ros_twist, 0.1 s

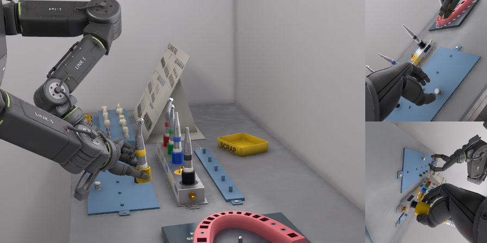R 423 -260 108, 84 19 -50, -21 98 1, 26, tips 13 20 104, 20 58 106, 5 58 105, -8 36 47, -19 35 42. L 330 -45 59, 0 1 -100, -98 22 0, 28, tips 12 -19 105, 18 -59 105, 3 -60 105, -11 -60 102, -23 -62 92. Base. Camera 329 -1433 514, 15 96 -25, 99 -16 -3

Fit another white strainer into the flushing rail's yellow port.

right_twist: {linear: {x: 0.000, y: 0.000, z: 0.000}, angular: {x: 0.00, y: 0.00, z: 0.00}}
right_gripper: {position: 0.011}
right_thumb: {thumb_x: 0.000, thumb_y: 0.000, thumb_z: 0.000}
right_index: {index_x: 0.000, index_y: 0.000, index_z: 0.000}
right_middle: {middle_x: 0.000, middle_y: 0.000, middle_z: 0.000}
right_ring: {ring_x: 0.000, ring_y: 0.000, ring_z: 0.000}
right_little: {little_x: 0.000, little_y: 0.000, little_z: 0.000}
left_twist: {linear: {x: 0.005, y: -0.005, z: -0.072}, angular: {x: 0.00, y: 0.00, z: 0.00}}
left_gripper: {position: 0.028}
left_thumb: {thumb_x: 0.000, thumb_y: 0.000, thumb_z: 0.000}
left_index: {index_x: 0.000, index_y: 0.000, index_z: 0.000}
left_middle: {middle_x: 0.000, middle_y: 0.000, middle_z: 0.000}
left_ring: {ring_x: 0.000, ring_y: 0.000, ring_z: 0.000}
left_little: {little_x: 0.000, little_y: 0.000, little_z: 0.000}
cmd_vel: {linear: {x: 0.000, y: 0.000}, angular: {z: 0.00}}
